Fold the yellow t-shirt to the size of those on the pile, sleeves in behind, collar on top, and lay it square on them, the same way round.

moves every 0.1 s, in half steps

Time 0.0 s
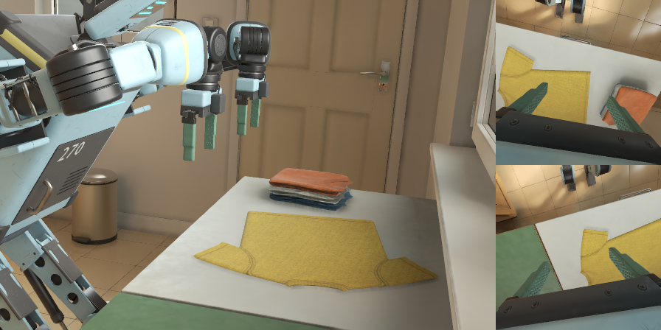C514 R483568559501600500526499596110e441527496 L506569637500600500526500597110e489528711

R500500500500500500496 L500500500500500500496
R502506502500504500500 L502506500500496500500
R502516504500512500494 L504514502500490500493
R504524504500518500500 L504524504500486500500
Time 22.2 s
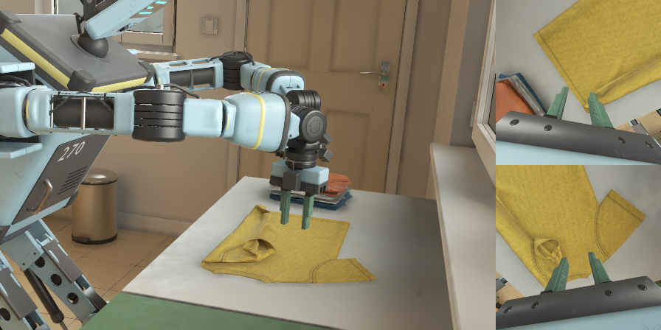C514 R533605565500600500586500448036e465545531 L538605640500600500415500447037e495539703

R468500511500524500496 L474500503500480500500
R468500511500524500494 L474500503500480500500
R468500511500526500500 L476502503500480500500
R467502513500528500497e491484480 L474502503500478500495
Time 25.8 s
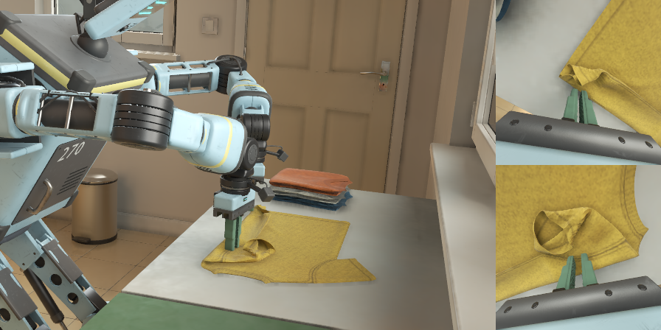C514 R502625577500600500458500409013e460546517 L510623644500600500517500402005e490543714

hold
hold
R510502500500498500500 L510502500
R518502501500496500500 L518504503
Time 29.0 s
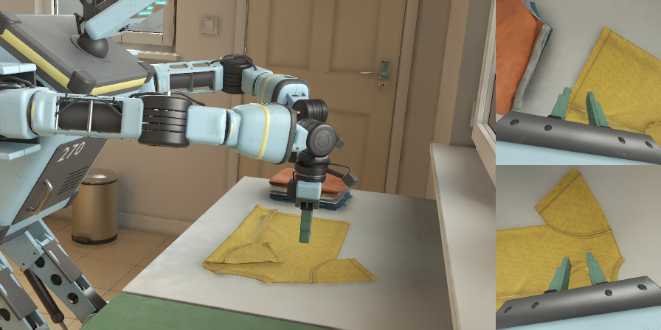C514 R540611563500600500486500401034e467549539 L545611646500600500496500400033e495542704

R502478500500490500500 L502480492500508500500
R502480500500490500500 L500480492500508500500
R500488500 L500488496
hold
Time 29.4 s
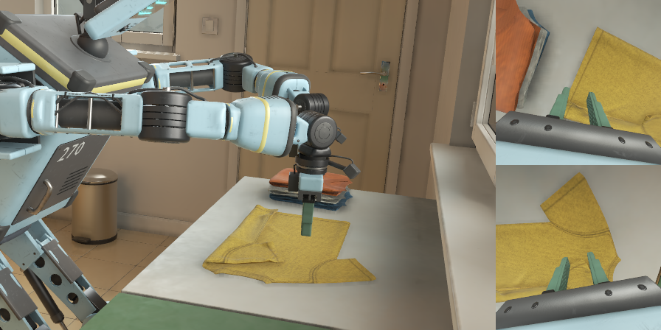C514 R540608563500600500491500400034e467547539 L545608645500600500491500400033e495540703

hold
R500500500
hold
R498500498 L498500500
L496500498 B501501500
R496500496 L496500496 B502503500
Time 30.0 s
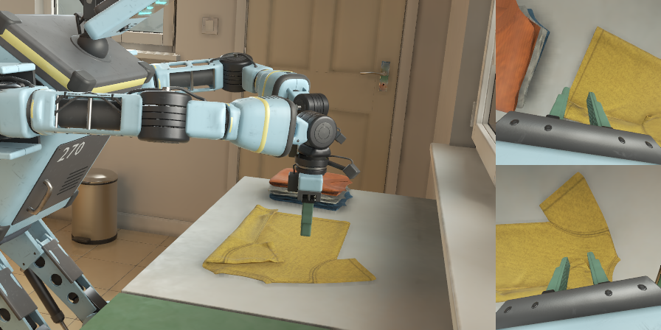C514 R540608563500600500491500400034e467547538 L544608645500600500491500400033e495540703

R494500496 L494500494 B503504500
R492500494 L492500494 B503504500
R488500490 L490500492 B504505500
R486500489 L486500489 B505506500
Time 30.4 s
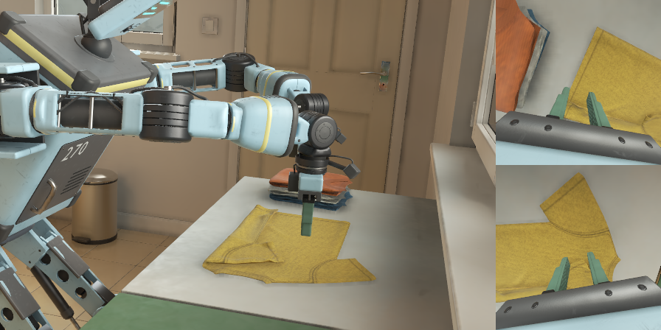C514 R540608563500600500491500400034e468546536 L545608644500600500491500400033e497540704

R486500489 L486500489 B505507500
R486502487 L486502489 B506508500
R485500485 L482500487 B506509500
R483500485 L481500483 B507510500
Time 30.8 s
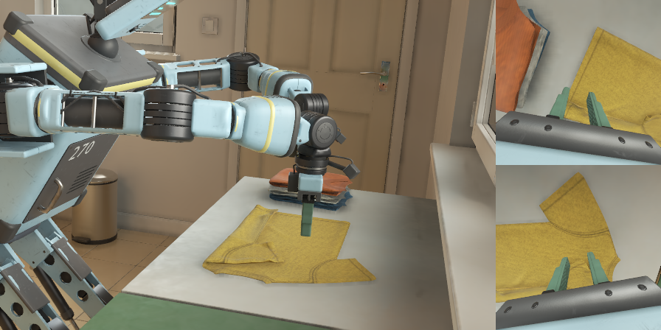C514 R540608563500600500491500400034e470545532 L545608645500600500491500400033e500540707

R481500485 L481500483 B507510500
R479500483e487486469 L481500483e498490492 B508511500
R477500481 L479500481 B509511500
R477500481 L479500483 B509512500
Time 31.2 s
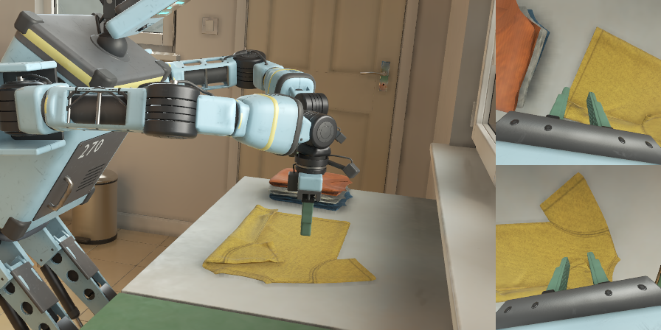C514 R540608563501600500491500400034e472543529 L545607644500600500491500400033e505538709

R477502479 L475502481 B509512500
R477498481 L475498481 B509513500
R475498481 L475498479 B509513500
R475500479 L475500479 B509513500
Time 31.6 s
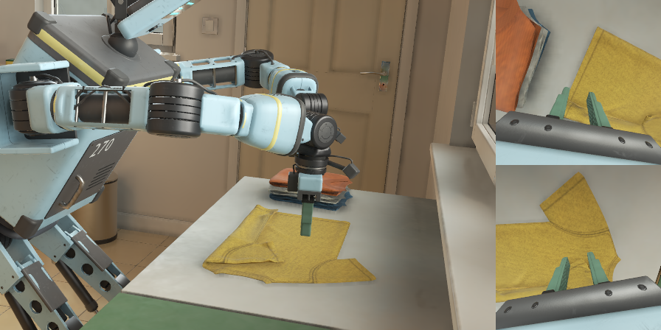C514 R540608563500600500491500400034e473542526 L545608645500600500491500400033e511538713

R473500477 L475500479 B510513500
R473502479 L475500479 B510513500
R475502481 L475500479 B510513500
R475500479 L473500479 B510514500
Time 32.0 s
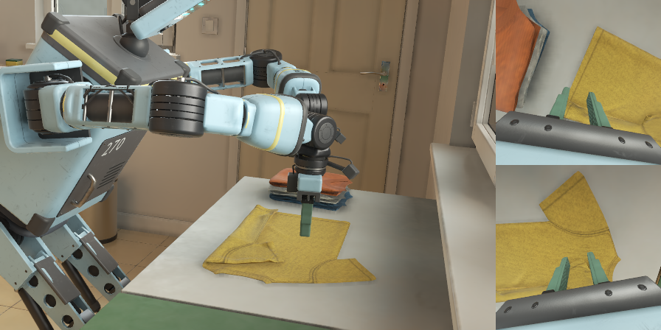C514 R539608563500600500491500400034e475541523 L544608645500600500491500400033e517537715

R475498479 L475500479 B510514500
R475500479 L475500481 B510513500
R475500479 L475500481 B509512500
R477500479 L477500479 B509512500
